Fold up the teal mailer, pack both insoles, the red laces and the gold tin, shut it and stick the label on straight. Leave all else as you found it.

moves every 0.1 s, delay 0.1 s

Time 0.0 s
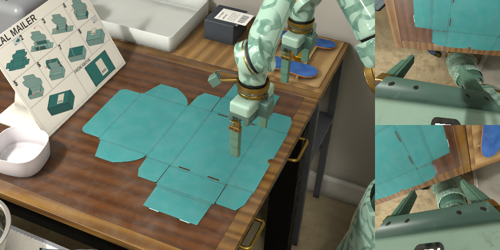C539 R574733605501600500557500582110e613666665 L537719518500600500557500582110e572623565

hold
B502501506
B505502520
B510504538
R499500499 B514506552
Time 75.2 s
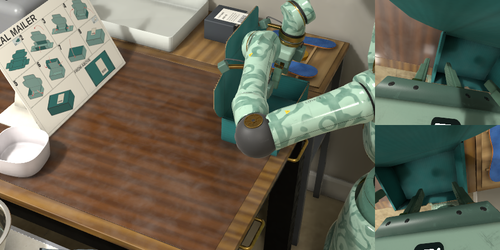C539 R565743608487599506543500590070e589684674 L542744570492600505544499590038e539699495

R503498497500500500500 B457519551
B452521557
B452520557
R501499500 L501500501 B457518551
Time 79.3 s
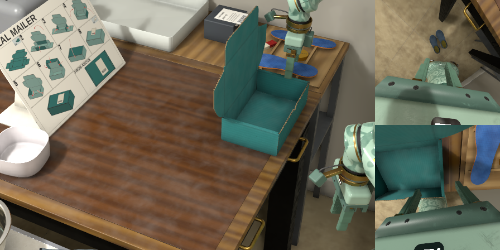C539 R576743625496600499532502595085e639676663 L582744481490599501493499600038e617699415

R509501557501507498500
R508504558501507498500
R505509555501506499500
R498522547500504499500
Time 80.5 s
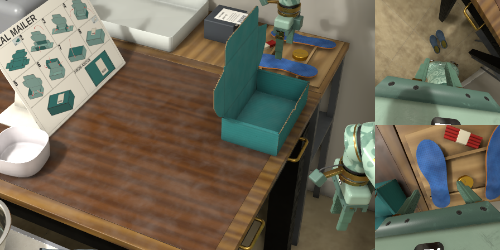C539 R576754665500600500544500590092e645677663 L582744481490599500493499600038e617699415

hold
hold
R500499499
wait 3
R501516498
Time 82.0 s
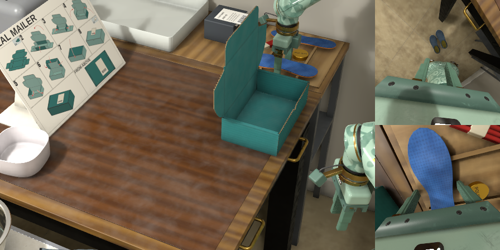C539 R577769664500600500544500590092e640679663 L582744481490599500493499600038e617699415

R501500500500500500470
hold
hold
hold
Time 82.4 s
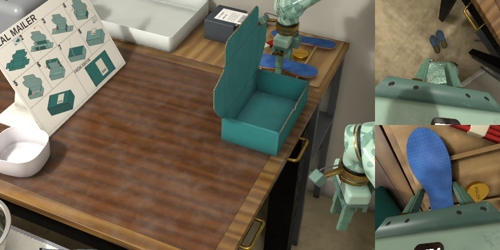C539 R577769664500600500544500590072e640679663 L582744481490599500493499600038e617699415

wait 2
R501477497500499500500
R505456493500496500500e522495501
R514456479500487500500e529495501
R522469465500479500500e529495500
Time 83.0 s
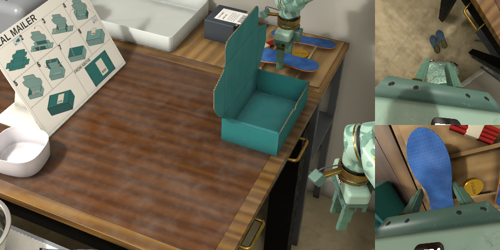C539 R577760663500600501542500591072e644677663 L582744481490599500493499600038e617699415

R527477457500474500500e527493499
R528481454500472499500e521495498
R522484453499470499500e511498498
R513487453499467499500e500501500
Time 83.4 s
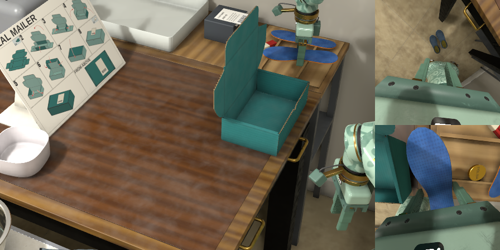C539 R588749647499600501509499600072e655675663 L582744481490599500493499600038e617699415

R499492457500464499500e483504502
R486496462500463500500
R479499464500463500500
R477498465500463500500
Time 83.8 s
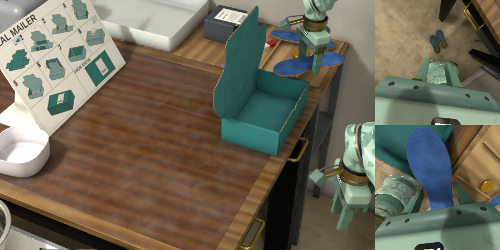C539 R588746629500600500460499592072e650676663 L582744481490599500493499600038e617699415

R479498465500462500500
R477499466500464500500
R470501466500473500500
R461501466499482500500
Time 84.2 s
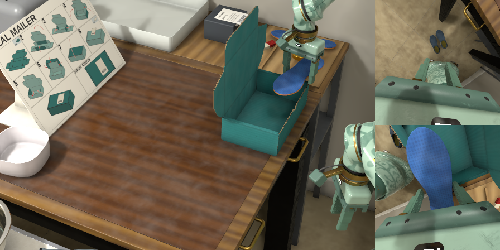C539 R579746614500600500419500558072e632679662 L582744481490599500493499600038e617699415

R455502467499491501500e446506479
R456503470
R472501482
R490500494
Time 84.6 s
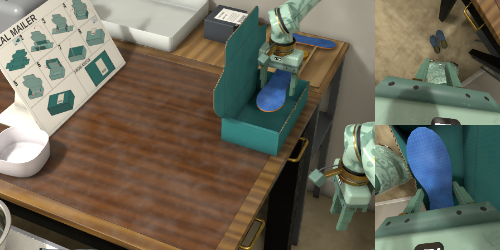C539 R562747601501600500410501543072e610682653 L582744481490599500493499600038e617699415

hold
R501499501
hold
hold
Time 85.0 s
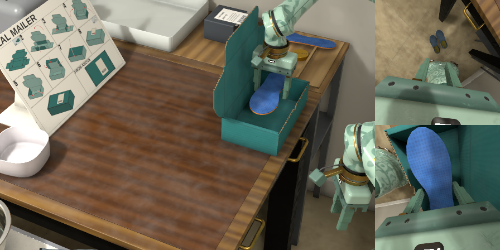C539 R559747599500600500410500544072e608682652 L582744481490599500493499600038e617699415

R501522500
R500545499
R500557499501501500500
R500552499
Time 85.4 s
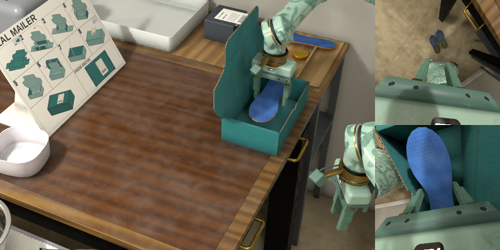C539 R559756599500600500410500544072e606685651 L582744481490599500493499600038e617699415

R501534499500500500500
R500513500499500500514
R500502500
hold
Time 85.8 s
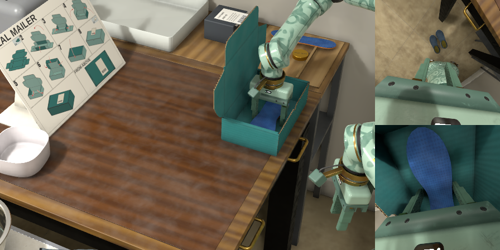C539 R559771599501600500410501544073e604690648 L582744481490599500493499600038e617699415

hold
R501497500
R501478500
R500457500
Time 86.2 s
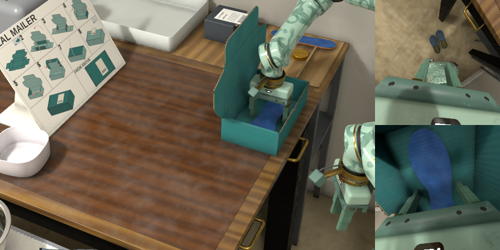C539 R559768599501600500410501545086e605689649 L582744481490599500493499600038e617699415

R501446502
R504448505501502500500
R511462520501509500500
R519479536500516500500
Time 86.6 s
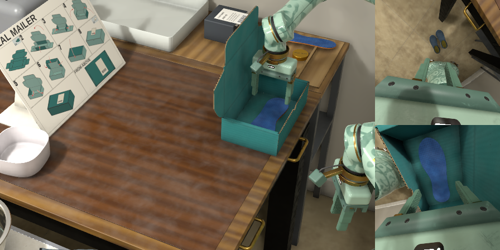C539 R560748602500600501413499549086e610683653 L582744481490599501493499600038e617699415

R524491547500520499500
R526496550500522499500
R526498549500522499500
R525499549500522500500
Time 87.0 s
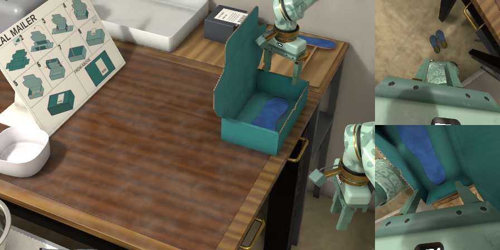C539 R569746619500600500429500570086e625680660 L582744481490599501493499600038e617699415

R525499549500522500500
R526499549500522500500e543496504
R525499549500521499500e541498502
R524500549500521500500e534498499
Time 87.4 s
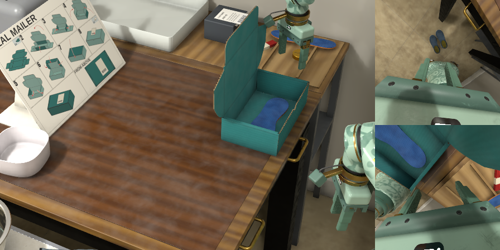C539 R579745640500600500454500589086e644677663 L582744481490599501493499600038e617699415

R522502551500522499500e528497498
R519502551501522500500e524498498
R517503552501522500500e517499498
R516504552500523500500e512499498
